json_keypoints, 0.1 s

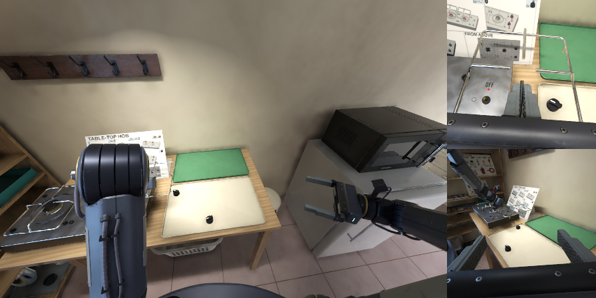R 364 -277 315, 41 90 -12, 91 -41 3, 110. L 538 370 156, 74 12 -66, 16 -99 0, 5. Base. Camera 59 1 726, 79 1 -61, 2 -100 0
{"right": {"points": [314.1, -385.9, 328.6, 304.5, -250.7, 312.4, 422.8, -304.3, 316.7]}, "left": {"points": [449.4, 356.0, 235.1, 540.1, 358.2, 155.6, 536.2, 382.8, 155.7]}, "base": [0.0, 0.0, 0.000]}

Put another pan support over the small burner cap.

{"right": {"points": [314.0, -385.7, 328.6, 304.4, -250.6, 312.3, 422.8, -304.2, 316.7]}, "left": {"points": [424.0, 405.7, 235.1, 514.4, 410.9, 155.7, 511.2, 430.7, 155.8]}}
